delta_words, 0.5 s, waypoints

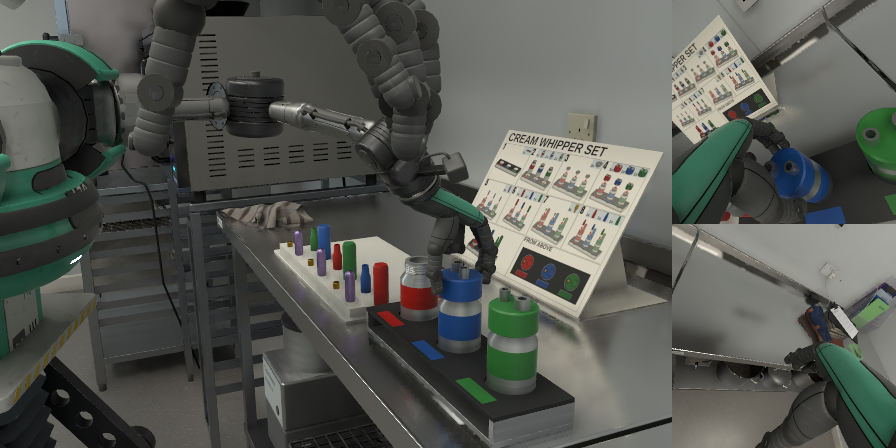R -28 28 287, -1 100 0, 99 1 -13, 96, tips 15 -12 123, 21 106 124, 4 106 125, -13 107 122, -28 104 102. L 157 290 821, 1 100 -2, -85 0 -53, 62, tips 15 -8 124, 24 -85 126, 7 -85 125, -10 -40 66, -21 -39 59. Base. Camera 426, -1 25 97, 100 3 0

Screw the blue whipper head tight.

R right 0 L near 1 tipaway 1 ccw 36 tipleft 1 close 1t500500500i500500500m500500500r500500500l500500500 B500500500
